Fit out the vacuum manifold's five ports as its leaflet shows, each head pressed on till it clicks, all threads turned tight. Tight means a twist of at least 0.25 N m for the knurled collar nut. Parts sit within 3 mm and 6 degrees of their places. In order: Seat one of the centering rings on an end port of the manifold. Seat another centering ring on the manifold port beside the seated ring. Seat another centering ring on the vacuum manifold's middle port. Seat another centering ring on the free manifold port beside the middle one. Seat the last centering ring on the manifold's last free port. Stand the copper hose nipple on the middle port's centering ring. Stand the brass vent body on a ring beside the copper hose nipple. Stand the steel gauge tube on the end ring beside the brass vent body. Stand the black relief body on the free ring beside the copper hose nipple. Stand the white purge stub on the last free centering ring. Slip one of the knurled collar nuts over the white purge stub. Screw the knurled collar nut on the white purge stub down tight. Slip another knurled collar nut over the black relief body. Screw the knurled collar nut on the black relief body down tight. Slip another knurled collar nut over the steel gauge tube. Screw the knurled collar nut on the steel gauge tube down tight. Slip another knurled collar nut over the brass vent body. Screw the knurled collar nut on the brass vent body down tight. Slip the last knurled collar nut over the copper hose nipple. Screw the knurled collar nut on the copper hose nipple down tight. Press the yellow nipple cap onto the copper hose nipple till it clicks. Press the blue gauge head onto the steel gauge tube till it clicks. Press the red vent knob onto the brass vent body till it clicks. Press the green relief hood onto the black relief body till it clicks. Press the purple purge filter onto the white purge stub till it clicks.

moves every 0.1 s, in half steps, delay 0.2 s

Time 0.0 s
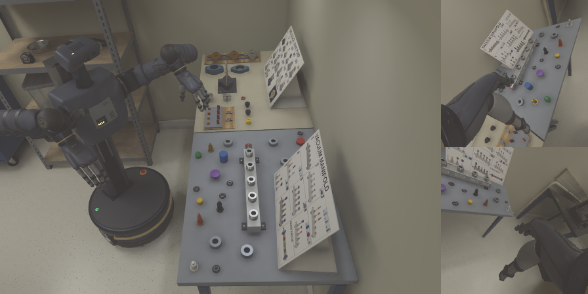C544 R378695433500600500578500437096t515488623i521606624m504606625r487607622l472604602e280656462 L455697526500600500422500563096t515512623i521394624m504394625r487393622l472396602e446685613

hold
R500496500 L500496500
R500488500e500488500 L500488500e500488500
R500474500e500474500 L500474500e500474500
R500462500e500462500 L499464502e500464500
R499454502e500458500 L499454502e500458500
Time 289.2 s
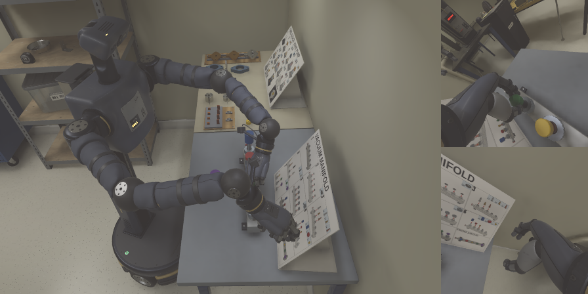C544 R524697371500600500595500468058t515511624i524583625m506584625r490540566l479539560e425671389 L512728439499600496549504587021t516473624i524437626m506436625r490457556l478458551e488672528

Lt500502499i500497499m500496499
Lt500507500i499491500m500492500r500501502l500501501
Lt500514500i499483500m500485500r500504504l501502505
L500502500r500501505l500501503
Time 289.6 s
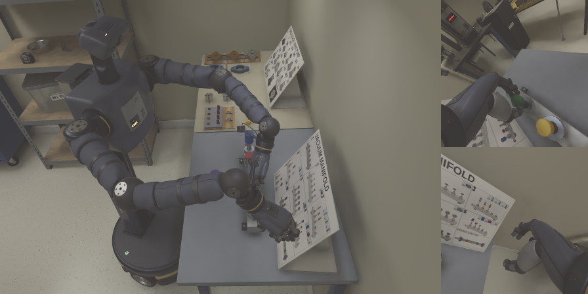C544 R524696371500600500595500468058t515511624i524583625m506584625r490540566l479539560e425671389 L512727439499600495549504587028t516476624i524434626m506432625r490457556l478458551e488672528

Lr500501503l501502503
Lr500499504l501502503
hold
Lr500500503l500500502
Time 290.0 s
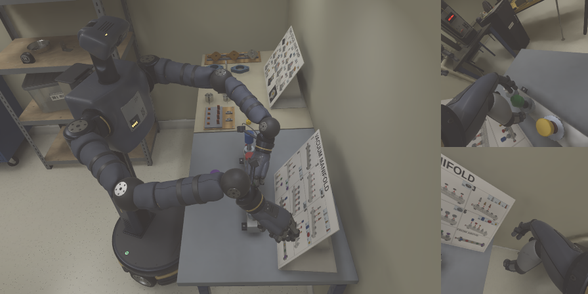C544 R524697371500600500595500468058t515511624i524583625m506584625r490540566l479539560e425671389 L512727439499600496549504587056t515489624i523418626m506418625r490459561l478460555e488672528

Lr500500502l500500501
Ll500500501
Lr500501501l500500501
Lr500501501
L500486500r500501501l500499501
L500466500e499474502
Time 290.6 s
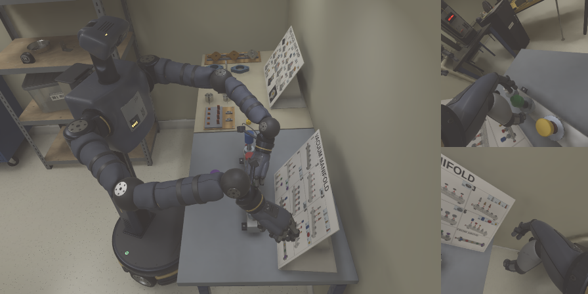C544 R524697371500600500595500468058t515511624i524583625m506584625r490540566l479539560e425671389 L512727439499600496549504587057t515490624i523417626m506417625r490459565l478462559e488672528

L490452510501494498500e507456528
L473448530503484500500e516444565
L457466550502476501500
L445496564502470501500
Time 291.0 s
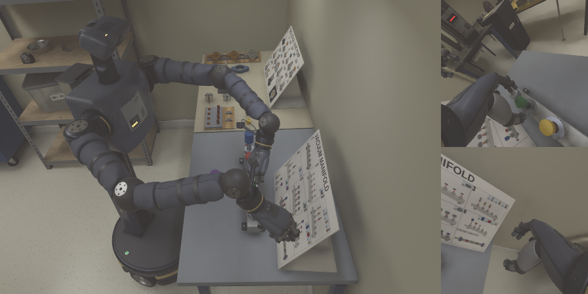C544 R524697371500600500595500468058t515511624i524583625m506584625r490540566l479539560e425671389 L511721440500600496547504588057t515490624i523417626m506417625r490460566l478461560e488667530

L436520569502468501500
L433530570502466501500e493440582
L434538568502466501500e484432561
L436544565502468501500e478428536
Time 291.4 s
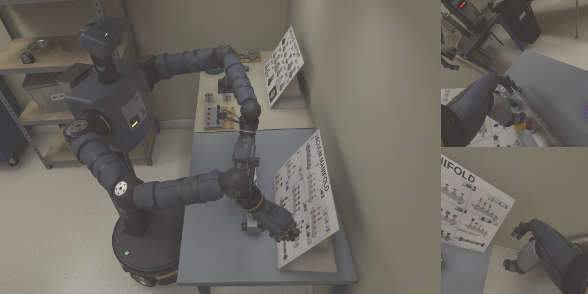C544 R524696372500600500595500468058t515511624i524583625m506584625r490540566l479539560e425671389 L500719453500600498527502596057t515490624i523417626m506417625r490460566l478461560e491656551

L449538552500476503500e479440514
L470524530500486503500e486466502
L484516515502492501500e492484497
L490514510502494501500
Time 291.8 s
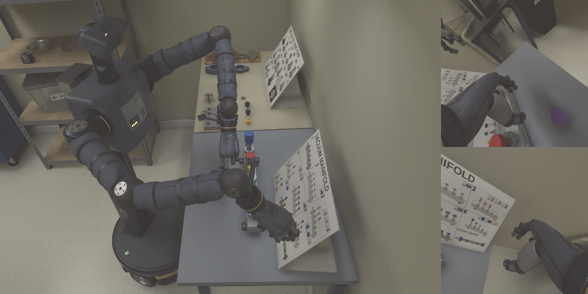C544 R523696371500600500595500468058t515511624i524583625m506584625r490540566l479539560e425671389 L487728466500600498505502600058t515490624i523417626m506417625r490460566l478461560e487641560

L488512509500494500500
L488510509500494500500
L488510509501496498500
L490512513501496498500
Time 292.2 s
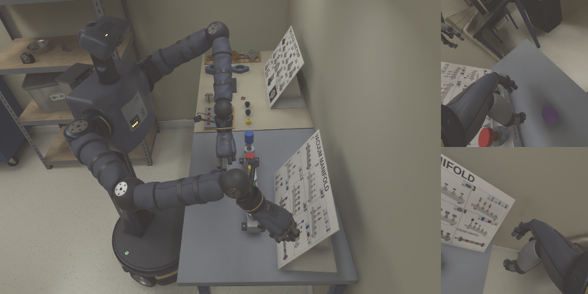C544 R524697371500600500595500468058t515511624i524583625m506584625r490540566l479539560e425671389 L485731469500600498499502600058t515490624i523417626m506417625r490460566l478461560e485636558

L489512514502496501500e482468471
L489512514503494502500e498496496
L486518515502492501500e514522521
L476540525500486500500e543580562
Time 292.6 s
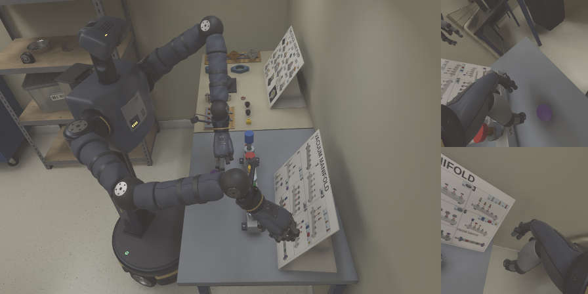C544 R524697371500600500595500468058t515511624i524583625m506584625r490540566l479539560e425671389 L482733471500600499496501600058t515490624i523417626m506417625r490460566l478461560e481628551

L468560536500480500500e555624584
L477558530498482499500
L487546518500490497500
L491526506501496498500
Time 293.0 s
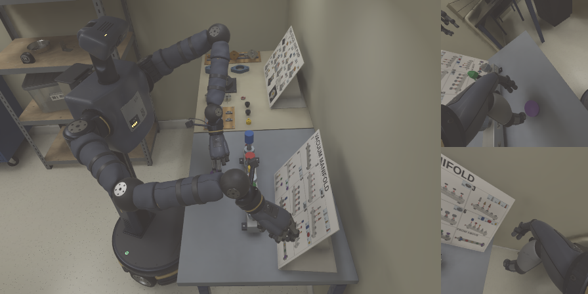C544 R523697371500600500595500467058t515511624i524583625m506584625r490540566l479539560e425671389 L477742477499600500486500599058t515490624i523417626m506417625r490460566l478461560e488644562

hold
hold
hold
L500500503
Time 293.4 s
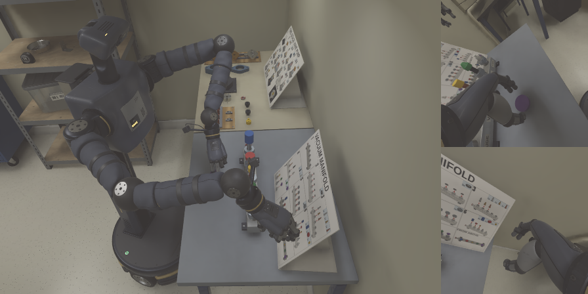C544 R524697371500600500595500468058t515511624i524583625m506584625r490540566l479539560e425671389 L475748479500600500481500598058t516490624i523417626m506417625r490460566l478461560e491654566

hold
hold
L497500500
hold
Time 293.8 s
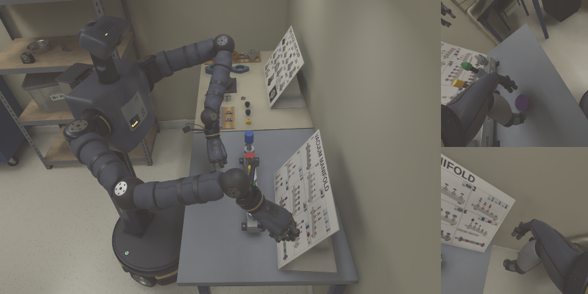C544 R524697371500600500595500468058t515511624i524583625m506584625r490540566l479539560e425671389 L475748479500600500481500598058t516490624i523417626m506417625r490460566l478461560e491654566

hold
hold
L502512501
L502524501
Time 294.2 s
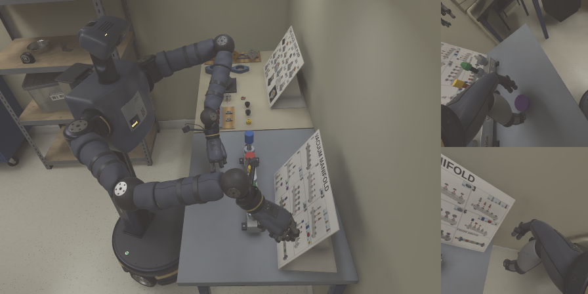C544 R524697371500600500595500468058t515511624i524583625m506584625r490540566l479539560e425671389 L475748479500600500481500598058t516490624i523417626m506417625r490460566l478461560e491654567

L502526501
L500524500
L500520500
L500512500
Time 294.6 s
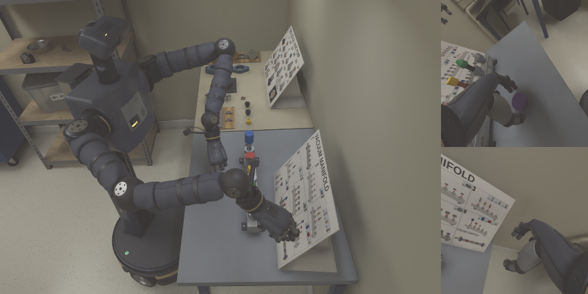C544 R524697371500600500595500468058t515511624i524583625m506584625r490540566l479539560e425671389 L475753480500600500481500598058t516490624i523417626m506417625r490460566l478461560e491658567

L500506500
hold
hold
hold
